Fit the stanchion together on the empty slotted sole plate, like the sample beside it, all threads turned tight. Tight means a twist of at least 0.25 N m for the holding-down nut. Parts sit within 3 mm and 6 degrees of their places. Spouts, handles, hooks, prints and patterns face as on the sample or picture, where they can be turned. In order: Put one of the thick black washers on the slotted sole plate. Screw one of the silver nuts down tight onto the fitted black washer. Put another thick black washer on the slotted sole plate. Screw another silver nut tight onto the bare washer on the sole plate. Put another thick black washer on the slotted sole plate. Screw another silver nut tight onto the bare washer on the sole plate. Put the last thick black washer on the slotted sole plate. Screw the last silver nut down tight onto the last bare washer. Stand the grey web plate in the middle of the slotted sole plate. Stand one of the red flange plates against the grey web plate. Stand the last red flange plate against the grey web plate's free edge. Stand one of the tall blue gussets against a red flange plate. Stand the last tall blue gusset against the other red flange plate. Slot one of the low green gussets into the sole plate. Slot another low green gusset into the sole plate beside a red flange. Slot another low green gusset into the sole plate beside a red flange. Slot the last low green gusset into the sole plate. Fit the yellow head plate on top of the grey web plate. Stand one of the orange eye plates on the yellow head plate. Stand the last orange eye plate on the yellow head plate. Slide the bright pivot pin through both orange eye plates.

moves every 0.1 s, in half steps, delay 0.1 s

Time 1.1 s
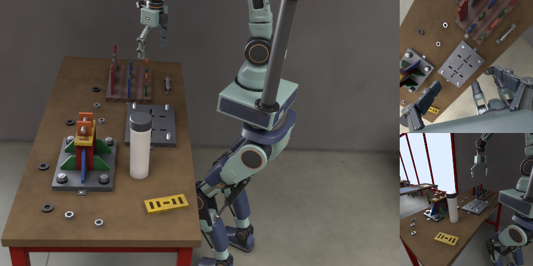C534 R474696670501600499548500587138e551586660

hold
R498500503
R488498519
R474496548500498500500
R460496581500494500500
R452498612499492502500
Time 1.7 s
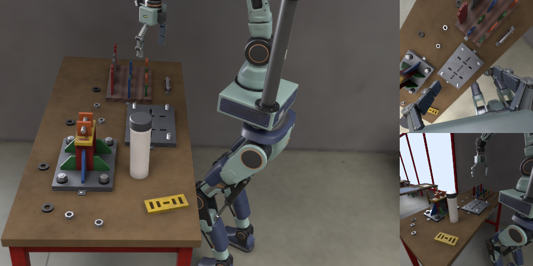C534 R471696675501600499548500588138e548587661

R453498641499492502500
R461502669500492500500e443536575
R476508686502492501500
R496512696502490501500
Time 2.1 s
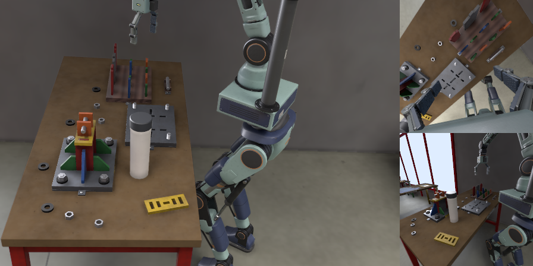C534 R461695704501600498542501591138e536593673

R514514694503490502500
R530516676503492502500
R539516651503494502500
R540514620504494500500
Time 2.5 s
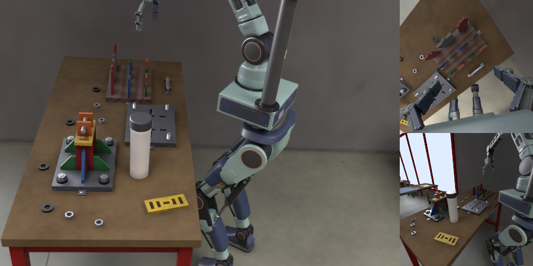C534 R463698745500600498536501593138e528604692

R532510580503496499500
R518506542503498499500
R506502513
hold
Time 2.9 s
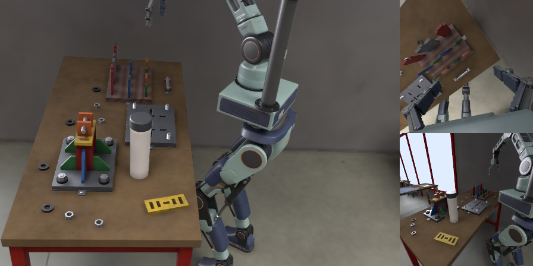C534 R469701764500600499533501595138e528611702

hold
hold
B500501501
R500500500 B502504508
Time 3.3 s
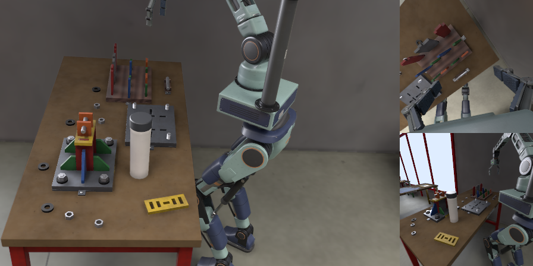C534 R470701764500600500533500594138e528610702

B504509519
B506516531
B508522542
B509527551
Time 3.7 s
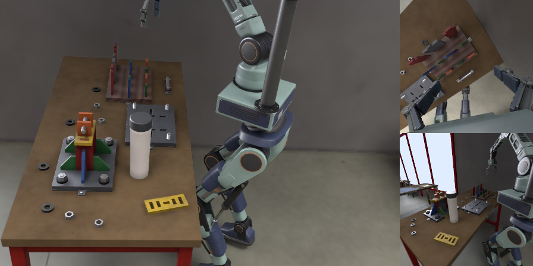C534 R461701756500600500528500596138e523610697

B511531559
B511534564
B512536569
B512536570
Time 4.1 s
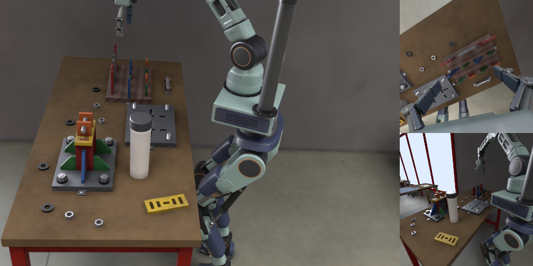C534 R435701725500600500511500599138e506610677

B512535567
B511534565
B511532561
B510528554
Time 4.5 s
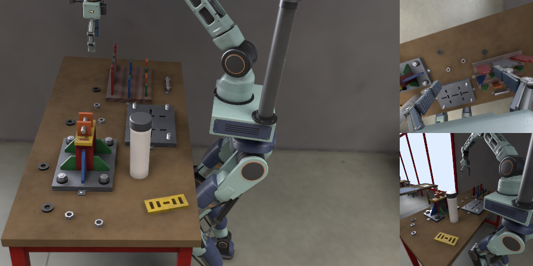C534 R412701682500600500490500600138e491610650

B508523545
B506518534
B504512522
B502505511
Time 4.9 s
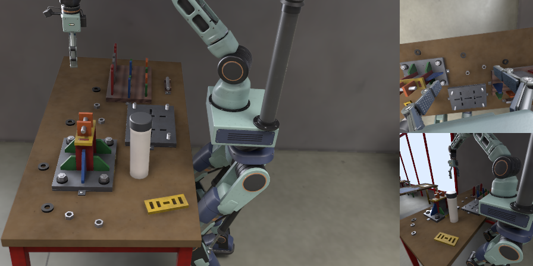C534 R401701650500600501477500597138e484610629

hold
hold
hold
hold
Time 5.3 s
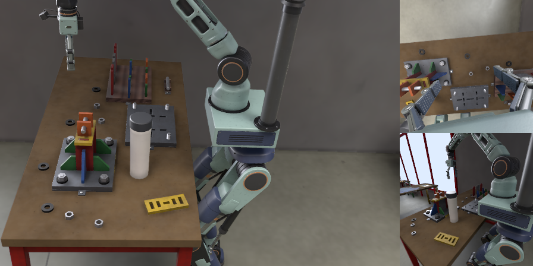C534 R400701646500600500475500597138e483610627

R499522502500498500460
R496548502500496500460
R493576503500490500460
R492592505500484500460
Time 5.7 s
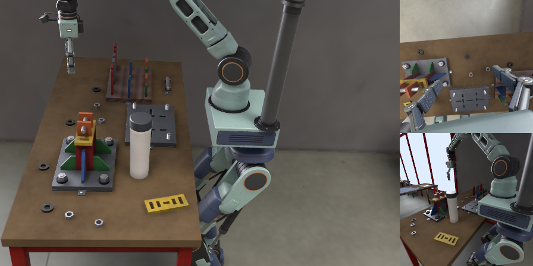C534 R400706646500600500473500596129e482612627

R493604507500480500460
R491606506500478500460
R491604504499476502467
R492606505501476503500
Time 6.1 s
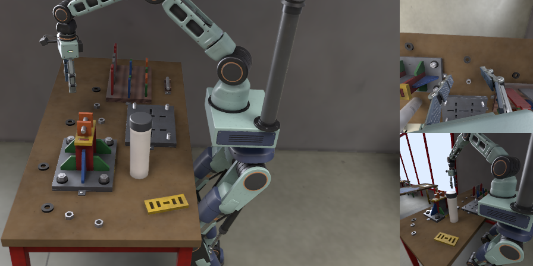C534 R398727647501600500460500592073e476620630

R494606506502478501500
R492602505500482500500
R492590505499488502500
R495574504501494503500
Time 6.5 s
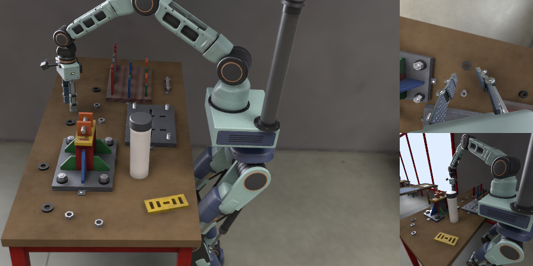C534 R397750648501600500446501584055e469632633

R497550501
R497530501500498500500
R499512502
hold
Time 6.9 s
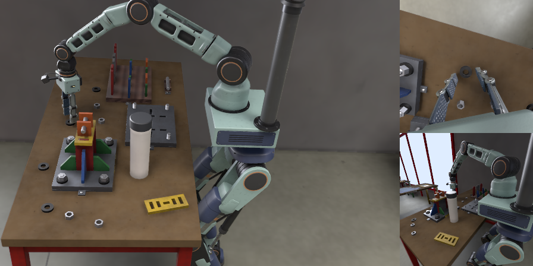C534 R396762649500600500443500582055e465640635

hold
hold
hold
R498504496
R497510493
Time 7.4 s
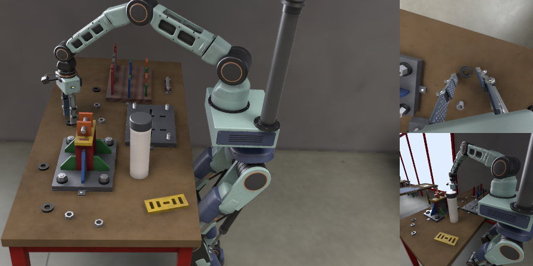C534 R396762649500600500443500582055e465640635

R498518496
R500522500
R500518500
R498510499
